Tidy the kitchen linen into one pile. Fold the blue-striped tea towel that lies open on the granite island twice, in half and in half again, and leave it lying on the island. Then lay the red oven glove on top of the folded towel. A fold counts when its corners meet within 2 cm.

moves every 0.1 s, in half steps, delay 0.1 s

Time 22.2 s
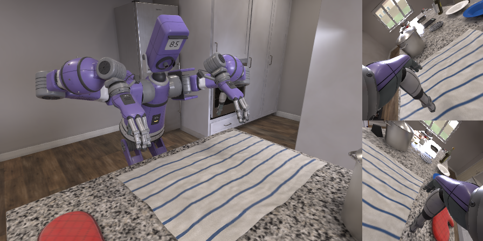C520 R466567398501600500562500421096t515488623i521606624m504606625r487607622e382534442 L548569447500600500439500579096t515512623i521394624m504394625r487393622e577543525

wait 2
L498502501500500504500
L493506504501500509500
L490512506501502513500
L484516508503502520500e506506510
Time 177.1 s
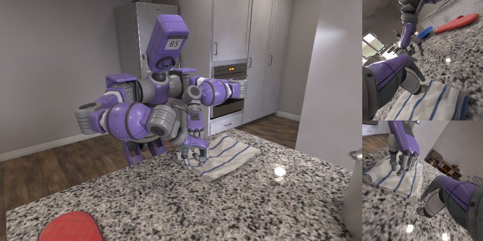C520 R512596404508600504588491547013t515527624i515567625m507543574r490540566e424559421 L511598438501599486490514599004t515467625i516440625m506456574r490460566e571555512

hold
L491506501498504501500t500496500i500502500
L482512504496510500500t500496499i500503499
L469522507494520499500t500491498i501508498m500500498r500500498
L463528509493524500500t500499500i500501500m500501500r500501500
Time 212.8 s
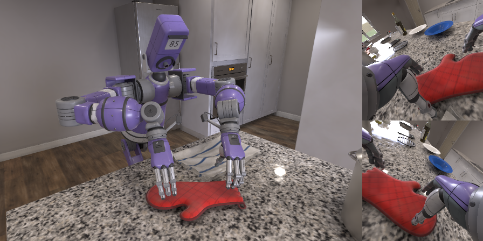C520 R491601387514599502514500401076t515502626i521595627m504593625r487607621e406553424 L534601393484598494482503598096t515523617i521404626m504406625r487407622e552551494

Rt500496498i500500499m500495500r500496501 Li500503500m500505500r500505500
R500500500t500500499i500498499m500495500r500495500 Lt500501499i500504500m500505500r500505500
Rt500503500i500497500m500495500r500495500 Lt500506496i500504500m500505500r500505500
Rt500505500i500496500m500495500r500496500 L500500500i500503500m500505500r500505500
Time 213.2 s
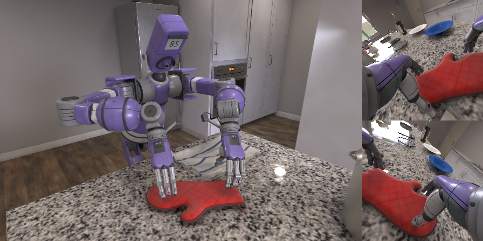C520 R492601387514599502514500401076t515500624i521594625m504588625r487601622e406554424 L534601393483598494482503598096t516525616i521408626m504412625r487413622e552551494

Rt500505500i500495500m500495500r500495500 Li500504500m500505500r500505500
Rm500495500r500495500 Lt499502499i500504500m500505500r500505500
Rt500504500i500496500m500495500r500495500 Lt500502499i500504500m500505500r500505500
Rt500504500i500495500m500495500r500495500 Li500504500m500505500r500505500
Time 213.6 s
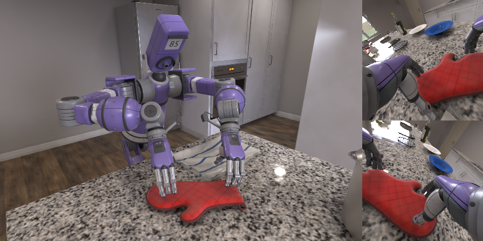C520 R492601387514599502514500401065t515505625i521589625m504582625r487595622e406554424 L534601393483598494482503598096t515530613i521413626m504419626r487420622e552551494

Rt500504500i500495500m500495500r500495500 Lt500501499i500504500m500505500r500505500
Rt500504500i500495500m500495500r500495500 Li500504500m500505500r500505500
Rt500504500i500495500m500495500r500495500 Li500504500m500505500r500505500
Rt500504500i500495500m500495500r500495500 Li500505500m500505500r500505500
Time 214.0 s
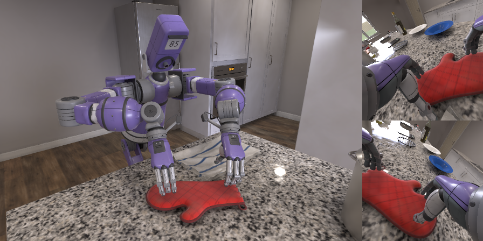C520 R492601387514599502514500401054t515510625i521582625m504576625r487589622e406554424 L534601393483598494482503598095t515531612i521418626m504425626r487426622e552551494

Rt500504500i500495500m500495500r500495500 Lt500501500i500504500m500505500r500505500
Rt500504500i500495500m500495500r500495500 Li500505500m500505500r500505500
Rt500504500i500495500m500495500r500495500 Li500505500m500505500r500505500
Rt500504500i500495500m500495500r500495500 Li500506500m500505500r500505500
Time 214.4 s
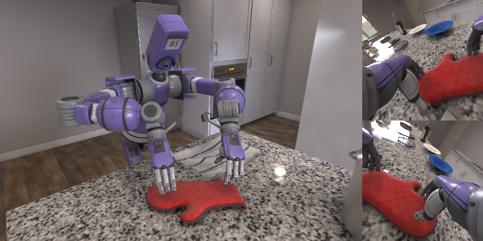C520 R492601387514599502514500401043t515515625i521576625m504569625r487583622e406554424 L534601393483598494482503598089t515532612i521424626m504431626r487432622e552551494

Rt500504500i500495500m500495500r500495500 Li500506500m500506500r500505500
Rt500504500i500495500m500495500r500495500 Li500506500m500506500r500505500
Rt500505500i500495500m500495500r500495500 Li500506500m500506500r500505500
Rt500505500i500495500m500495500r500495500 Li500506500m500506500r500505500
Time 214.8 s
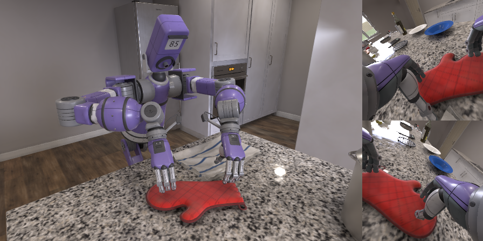C520 R492601387514599502514500401032t515519625i521570625m504563625r487577622e406554424 L534601393483598494482503598082t515532612i521431626m504438626r487438622e552551494

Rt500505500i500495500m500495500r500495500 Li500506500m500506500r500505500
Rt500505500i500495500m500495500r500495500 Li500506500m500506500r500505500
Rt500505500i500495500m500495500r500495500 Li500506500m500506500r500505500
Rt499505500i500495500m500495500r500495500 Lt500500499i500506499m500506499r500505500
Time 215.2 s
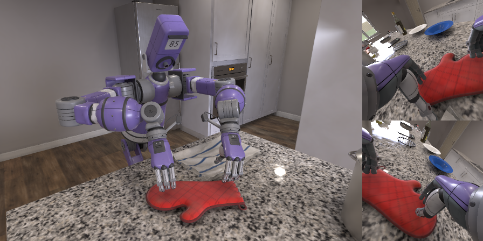C520 R492601387514599502514500401020t516525625i521563626m504557625r488570622e406554424 L534601393483598494482503598075t515532612i521439626m504446626r487445622e552551494

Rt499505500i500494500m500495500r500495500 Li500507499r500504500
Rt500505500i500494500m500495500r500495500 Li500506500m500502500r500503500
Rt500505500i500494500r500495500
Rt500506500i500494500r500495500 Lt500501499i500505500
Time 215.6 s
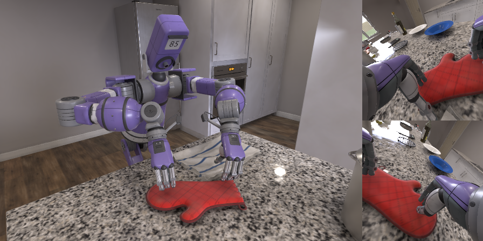C520 R492601387514599502514500401007t515531625i521556626m504551626r488564622e406554424 L534601393483598494482503598069t515532611i521446626m504450626r487449622e552551494

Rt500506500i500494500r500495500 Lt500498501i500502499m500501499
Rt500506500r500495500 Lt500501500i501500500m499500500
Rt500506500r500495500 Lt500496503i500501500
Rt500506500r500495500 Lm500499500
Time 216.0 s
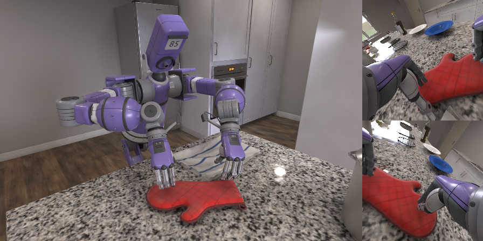C520 R492601387514599502514500401000t515538625i521551626m504550625r487558622e406554424 L534601393483598494482503598068t515531611i521448626m504450625r487449622e552551494

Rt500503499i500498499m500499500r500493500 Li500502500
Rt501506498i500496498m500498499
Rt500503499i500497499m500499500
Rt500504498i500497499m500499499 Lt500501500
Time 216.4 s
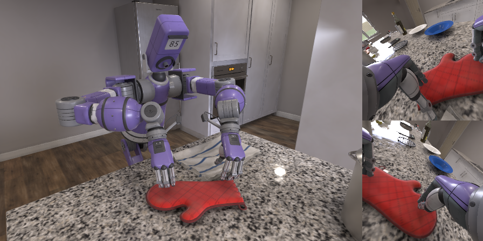C520 R492601387514599502514500401000t515541624i521551626m504550625r487551622e406554424 L534601393483598494482503598064t515528613i521449626m504449625r487449622e552551494

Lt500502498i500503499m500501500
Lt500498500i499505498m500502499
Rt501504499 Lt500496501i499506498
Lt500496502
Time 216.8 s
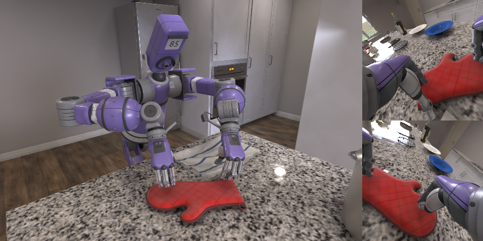C520 R492601387514599502514500401000t515540624i521551626m504549625r488551622e406554424 L534601393483598494482503598060t515527613i520454624m504451624r487449622e552551494

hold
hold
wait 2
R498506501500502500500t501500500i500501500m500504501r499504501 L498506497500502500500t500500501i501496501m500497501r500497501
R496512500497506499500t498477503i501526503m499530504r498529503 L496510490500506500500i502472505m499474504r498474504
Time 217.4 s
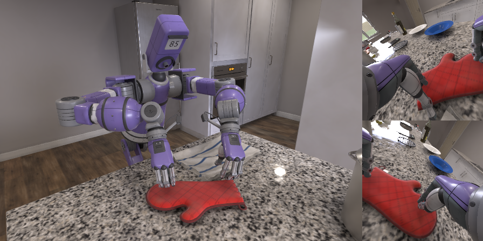C520 R492601387514599502514500401000t515541624i521551626m504549625r487551622e406554424 L534601393483598494482503598057t515525614i520456623m504451624r487449622e552552494

R494516501497508499500t499445497i503557496m499561496r497561495 L494516487500510500500t501501501i502440500m499444499r498451500
R494516501497508499500t500432486i500566486m500563488r497567485 L493516488500510500500t499501500i500434493m500439492r500443493
R494516501497508499500t500450484i498545485m501547483r502545484 L493516488500510500500t501501500i499452489m501459491r502456488
R494514501497508499500t500475486i498520489 L495512489499508498500i499480491
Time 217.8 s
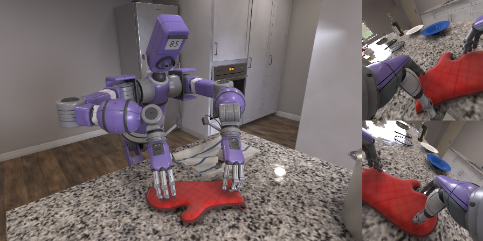C520 R490604387514599499509498400096t515482620i523611620m503612620r484616615e406555424 L533604391483598495489503599096t515526615i521396624m503393622r486395621e548555491

Rt500492494i499509494r503506496 L497508492t501500500i500490494m500492496r501491495
R500504500 Lt501500500
Lt499500499
Lt499500499m500499500
